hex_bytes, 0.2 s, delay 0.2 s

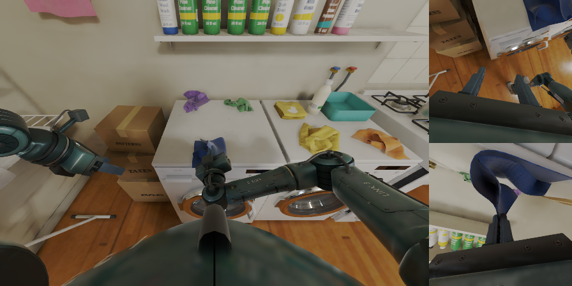R -10 406 370, -6 18 98, -86 49 -14, 3. L -295 336 244, 22 91 35, 86 -1 -51, 60. Base. Head 0 45. Camera 1357, 0 71 71, 100 0 0

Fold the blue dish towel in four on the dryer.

82B8A681E7EA7EE643FF4800800800800800800756800800800800800
